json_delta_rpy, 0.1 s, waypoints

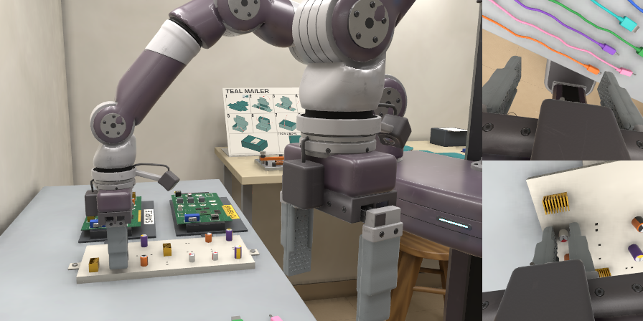R 522 -270 17, 0 0 -100, -29 -96 0, 18. L 430 149 132, 0 0 -100, 0 -100 0, 94. Base. Camera 688 447 319, -47 -86 -19, -88 48 0

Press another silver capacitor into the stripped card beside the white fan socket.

{"right": {"position": {"x": 0.0, "y": -0.2, "z": 0.7}, "rotation": {"roll": -0.2, "pitch": -0.1, "yaw": 0.2}, "grip": 0.00}, "left": {"position": {"x": 0.1, "y": 0.0, "z": -0.1}}, "base": {"forward": 0.4, "left": -0.3, "turn_left": 0.0}}
